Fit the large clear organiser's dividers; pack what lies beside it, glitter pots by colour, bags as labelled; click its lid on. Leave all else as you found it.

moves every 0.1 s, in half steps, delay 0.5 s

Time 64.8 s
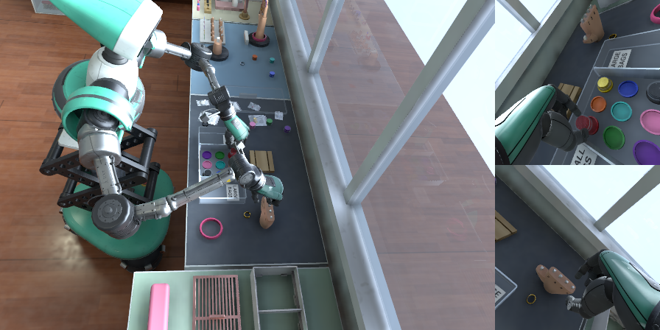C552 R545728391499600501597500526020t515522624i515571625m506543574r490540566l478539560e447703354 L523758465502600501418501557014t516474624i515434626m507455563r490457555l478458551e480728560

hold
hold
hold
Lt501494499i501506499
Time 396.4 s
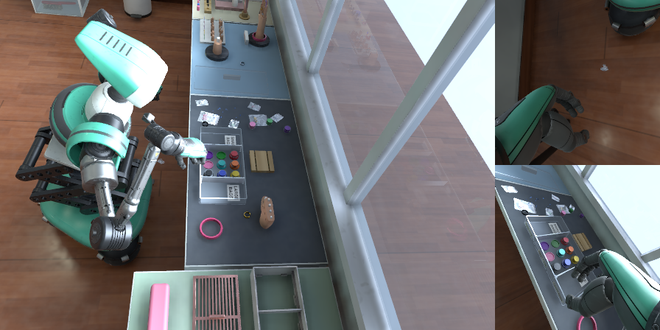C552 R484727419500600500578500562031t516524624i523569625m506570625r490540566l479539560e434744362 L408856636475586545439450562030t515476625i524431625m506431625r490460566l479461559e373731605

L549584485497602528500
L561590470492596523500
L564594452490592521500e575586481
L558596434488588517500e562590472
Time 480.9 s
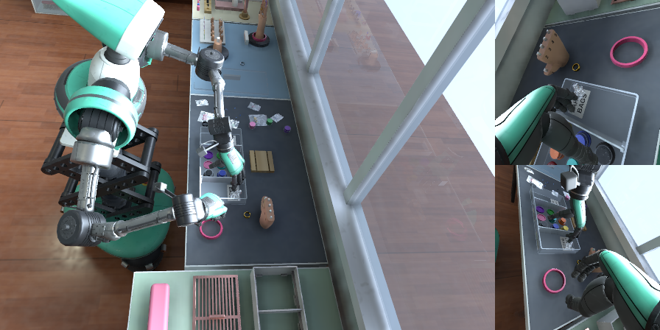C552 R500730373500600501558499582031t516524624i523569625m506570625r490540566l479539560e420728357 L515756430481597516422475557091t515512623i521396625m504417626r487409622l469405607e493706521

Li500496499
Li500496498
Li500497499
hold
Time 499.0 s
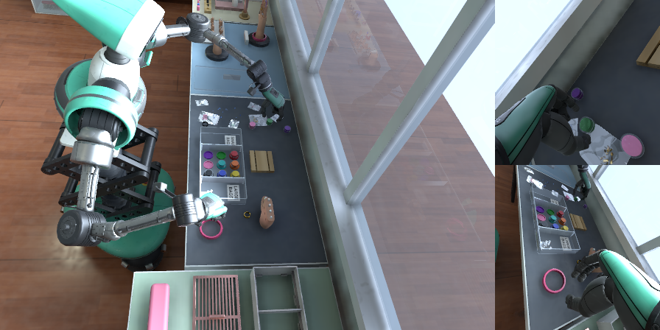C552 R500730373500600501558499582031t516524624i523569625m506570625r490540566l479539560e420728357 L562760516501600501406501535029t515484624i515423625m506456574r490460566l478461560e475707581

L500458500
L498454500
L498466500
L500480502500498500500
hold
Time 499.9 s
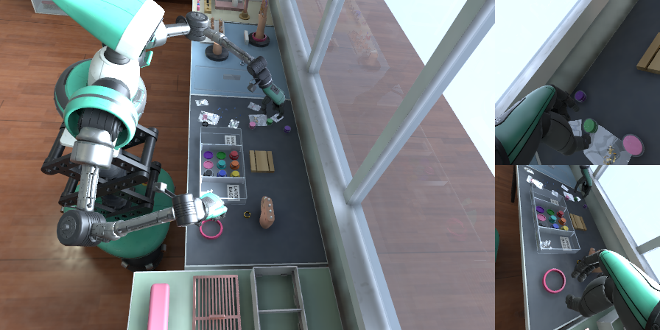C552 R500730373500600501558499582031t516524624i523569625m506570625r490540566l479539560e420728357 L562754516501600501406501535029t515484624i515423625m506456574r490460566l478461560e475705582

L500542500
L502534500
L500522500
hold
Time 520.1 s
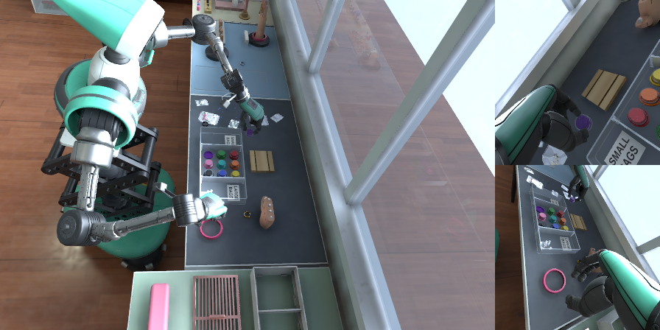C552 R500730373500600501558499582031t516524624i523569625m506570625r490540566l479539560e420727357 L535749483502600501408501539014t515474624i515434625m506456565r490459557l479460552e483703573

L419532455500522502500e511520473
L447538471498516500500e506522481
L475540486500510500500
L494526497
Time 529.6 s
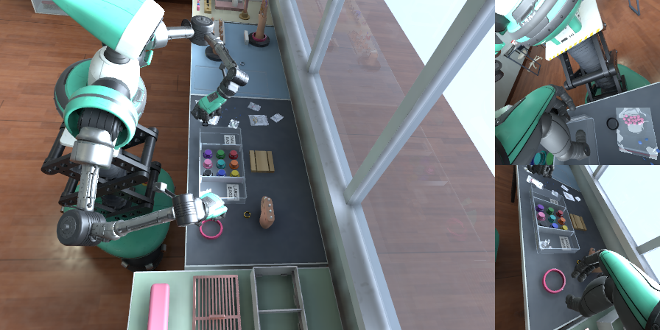C552 R500730373500600501558499582031t516524624i523569625m506570625r490540566l479539560e420727357 L494750497502600500595498532023t516479607i517427607m506457574r490460566l479461560e481706574

L497514510502526500500e509480491
L498514504502516500500e507486493
L498508502500508500500e504494496
Le502498498
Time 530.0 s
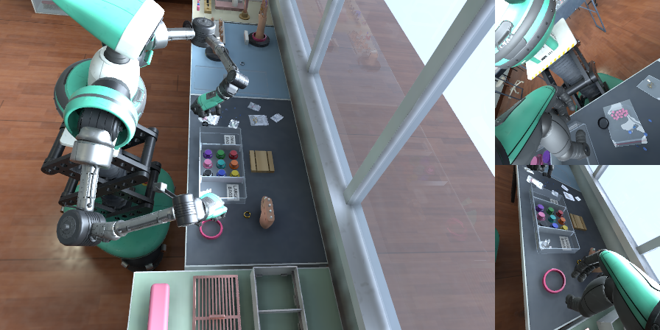C552 R500730373500600501558499582031t516524624i523569625m506570625r490540566l479539560e420727357 L493751501502600500600498503023t516479607i517427607m506457574r490460566l479461560e483706571

L500500500
hold
hold
hold
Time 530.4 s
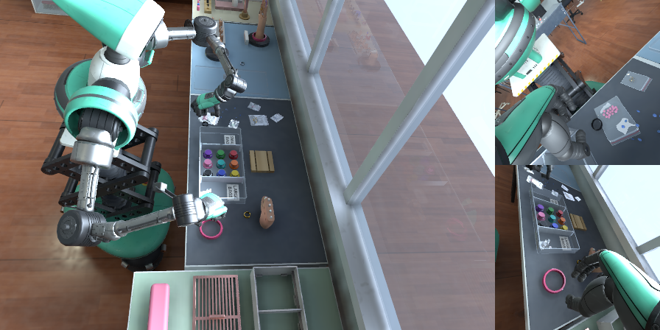C552 R500730373500600501558499582031t516524624i523569625m506570625r490540566l479539560e420728357 L493754503502600501599499486023t516479607i517427607m506457574r490460566l479461560e484703570

L500510504494500503500
L499520510486500503500
L499522512484500502500
L501520510486500501500
L501512506490500501500
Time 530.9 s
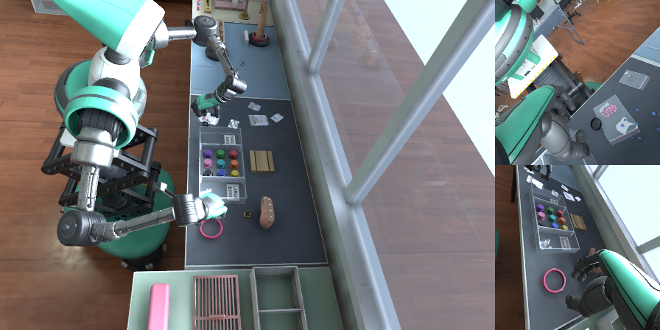C552 R500730373500600501558499582031t516524624i523569625m506570625r490540566l479539560e420728357 L493754503502600501599499486023t516479607i517427607m506457574r490460566l479461560e484703570

L500504502
hold
hold
L500544500t501497499i500503500
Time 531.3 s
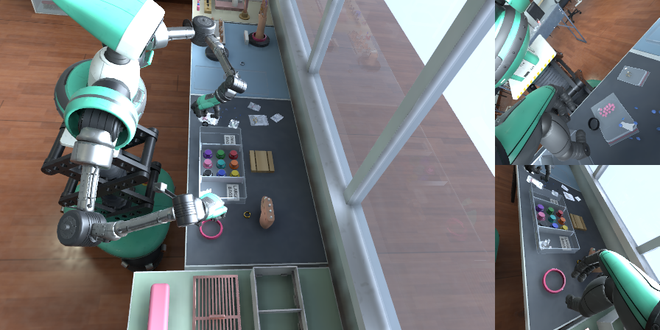C552 R500730373500600501558499582031t516524624i523569625m506570625r490540566l479539560e420728357 L493757504500600493599499486023t516479607i517427607m506457574r490460566l479461560e482705574

L500582500t501495499i500505500e497528492
L498564500
L500520500i501505500
Lt500498500i500505500
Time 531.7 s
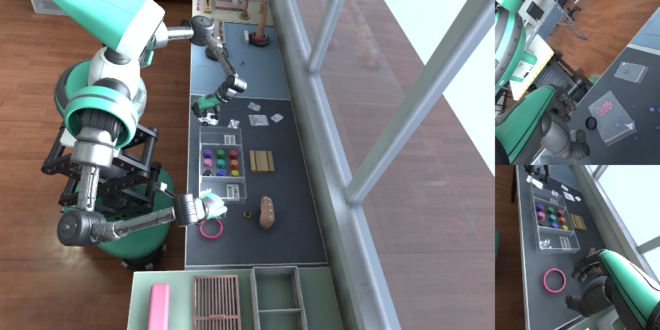C552 R500730373500600501558499582031t516524624i523569625m506570625r490540566l479539560e420728357 L493759505499599488599499486023t516479607i517427607m506457574r490460566l479461560e480706575

Li500504501
Lt500498501i500504501
L500498500t500499500i500500501
L500484500t500498499i500503499m500500499r500500499l500500499
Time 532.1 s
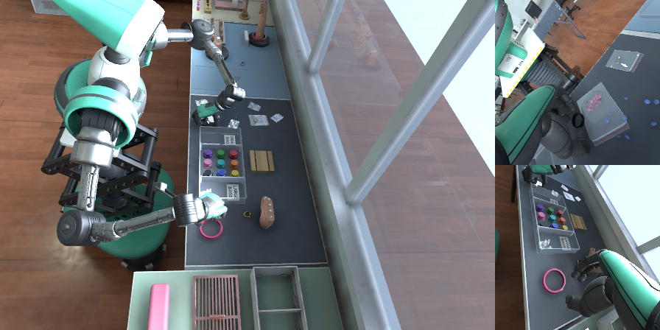C552 R500730373500600501558499582031t516524624i523569625m506570625r490540566l479539560e420727357 L493770505499599489599499486016t517475606i517431607m506457574r490460566l479461560e480710574

L500466500t500495497i501506497m500500497r500500497l500500497
L500444502t501494497i502507496l501500497
L500436500t501498499i501504498m500500497r500500497
L500456500t501497500i501505499m500500497r500500497l501499498
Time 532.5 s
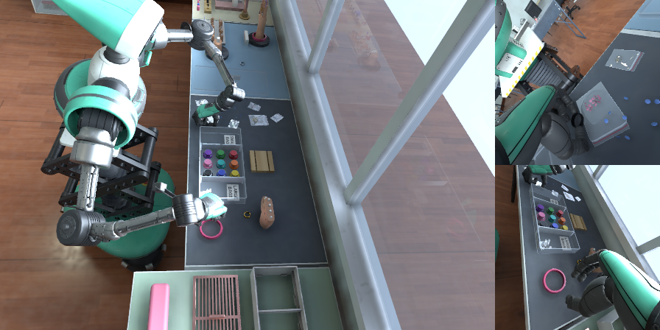C552 R500730373500600501558499582031t516524624i523569625m506570625r490540566l479539560e420727357 L493770505499599489599499485013t517474606i517435607m506457574r490460566l479461560e480710574

L500484500t500496499i500506498m500500497r500500497l501500498
Lt499497499i500505498m500500497r500500497l500500498
Lm500500497r500500497l500500498
L496502498i501505498m500500497l500500498
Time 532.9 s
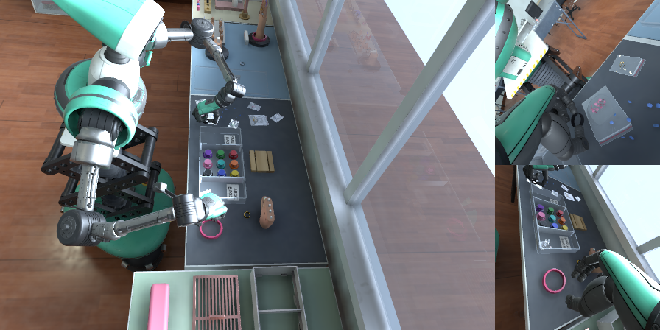C552 R500730373500600501558499582031t516524624i523569625m506570625r490540566l479539560e420727357 L493762505500599488599499486011t517472606i518436607m506457571r490460563l479461557e480707575

L483514492m500500497r500499498l500499498
L472530485e502508498
L470540483
L477542486m500499499r499499499l500499499
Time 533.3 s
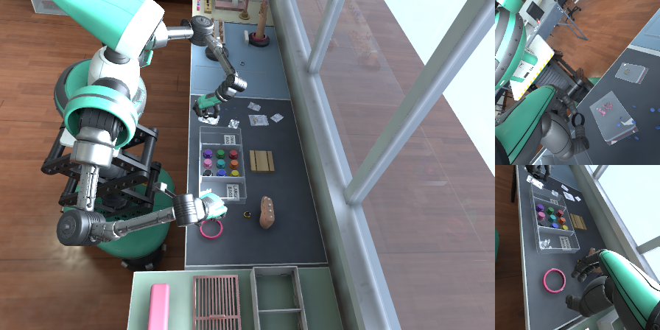C552 R500730373500600501558499582031t516524624i523569625m506570625r490540566l479539560e420727357 L493758505499599489599499486011t518472606i518436608m506457568r490460560l479460555e480706575

L487538493
L496532498
L498520500r500499499
hold
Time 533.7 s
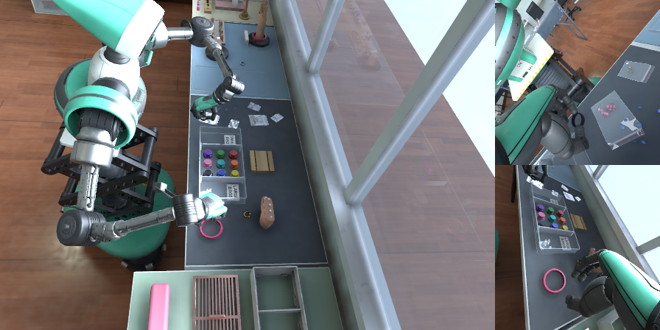C552 R500730373500600501558499582031t516524624i523569625m506570625r490540566l479539560e420728357 L489763503499599489599499486011t517472606i518436608m506457565r491459558l479459553e480708575

Lr500499499
Lt500496498i501507497l500500499
Lt500497499i501505498
L500500500t500499500i500502500l501500500
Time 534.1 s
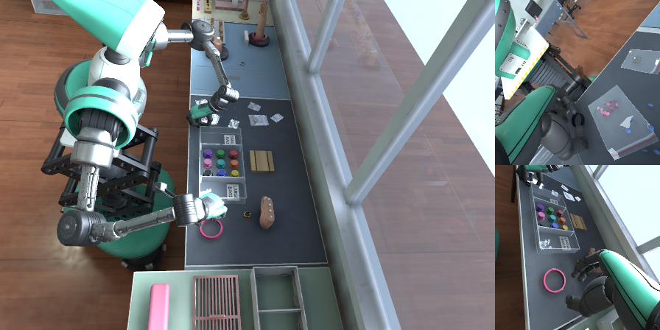C552 R500730373500600501558499582031t516524624i523569625m506570625r490540566l479539560e420728357 L487770501499599489599499486011t517472606i518435608m506456564r490459557l478458552e480711574

Lt500501500i500499500l500500501
Lt500502500
L500500500t500503500i500498500
Lt500503500i500497500
Lt499506500i499493500m500500502r500501502l501500501
Lt499504500i499492500m500501505l500500502
Li499493500m500501507r500502506l501502503
Lm500501507r500500504l500501503
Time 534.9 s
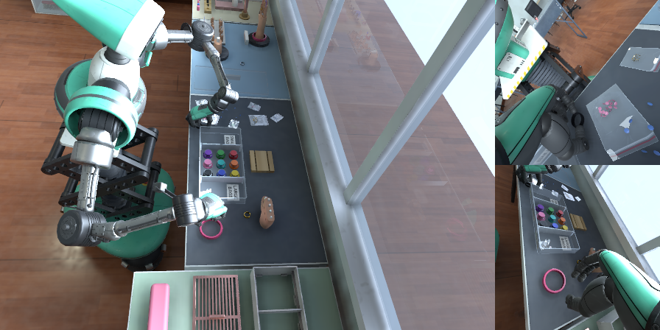C552 R500730373500600501558499582031t516524624i523569625m506570625r490540566l479539560e420728357 L487770501499599489599499485014t518474606i518434607m506456564r490458556l478458552e480712574

Li499497501m500500505r500501503
L500496500m500500503r500500502l500500502
L500484500i499499501m500500502r500500502
L500470500i500501500r500500502l500500502
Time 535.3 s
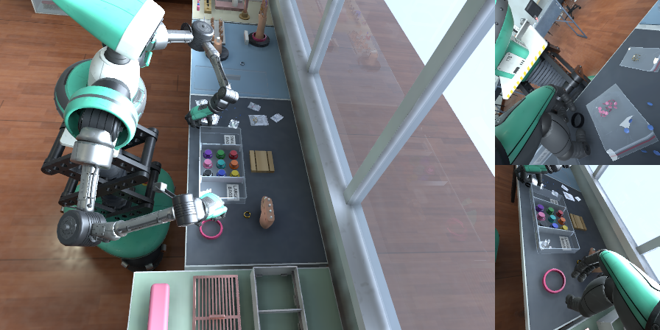C552 R500730373500600501558499582031t516524624i523569625m506570625r490540566l479539560e420728357 L487770501499599489599499486021t517479606i517428607m506456567r490459558l478459553e480712574

L498450500i500503500r500500502
L498440502r500500502e502472504
L500446502i500502500r500500502l501500501
L500462500
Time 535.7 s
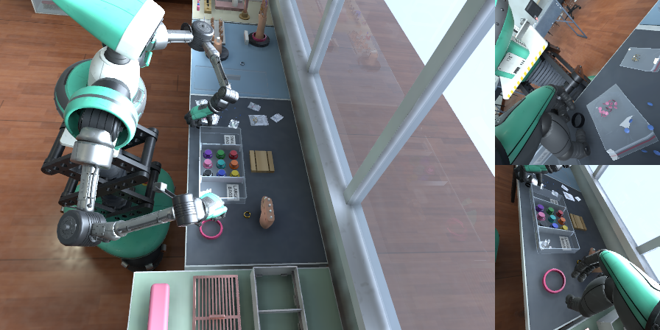C552 R500730373500600501558499582031t516524624i523569625m506570625r490540566l479539560e420728357 L487770501499599489599499486023t517479607i516424608m506457573r490460563l478460556e480711574

L500480500
Ll500501501
hold
hold
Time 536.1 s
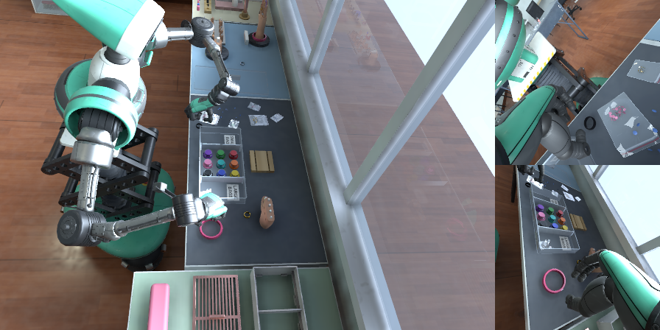C552 R500730373500600501558499582031t516524624i523569625m506570625r490540566l479539560e420728357 L487759501500599488599499486022t517479607i516427608m506457574r490459565l478460558e480708575

hold
Rt499497500i500503500m500503500 L498482500
R500500504t499491500i500509500m500508500 L500466500500498500500l501500500
R498502520500498500500t500487500i500513500m500513500 L507464507500488500500
R498506542500496500500t500489500 L513472513500476502500
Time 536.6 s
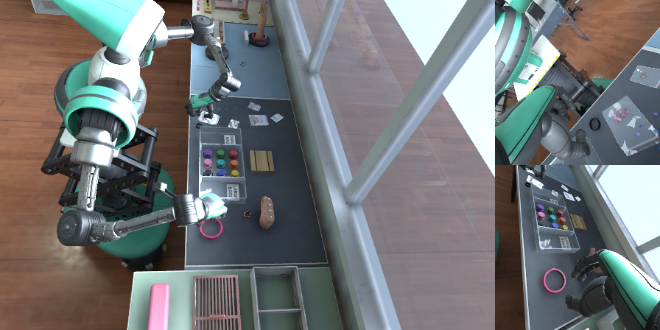C552 R500730373500600501558499582031t516524624i523569625m506570625r490540566l479539560e420728357 L487756501499599489599499486021t517479607i516427608m506457574r490459566l478461559e481706575

R497510571500492500500i500506500 L518480520500468502500
R497512591500490500500 L523484526500464502500e475488533
R496512603500490498500 L525488528500462502500e473488533
R494512605502490498500 L525488528500462504500e473492531
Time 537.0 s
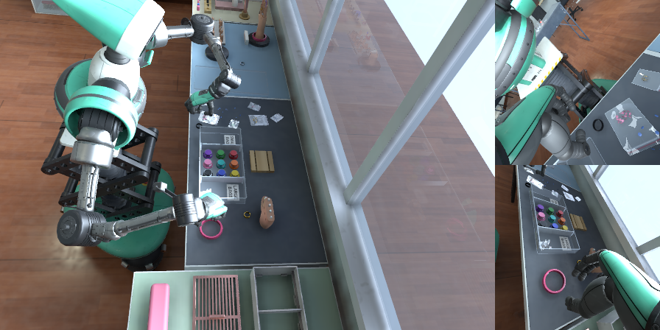C552 R500730373500600501558499582040t515519624i524575626m506575625r490540566l479539560e420728357 L487751501500599489599499487021t516479607i516427608m506457574r490459566l479461559e481704575

R494512605502490500500e511482491 L525488528500462502500e473494529
R496512605502488500500 L525488528500462502500e471494529
R496512605502488500500 L527488528500462502500e470494527
R496512607502488500500 L527490528500462502500e472494525
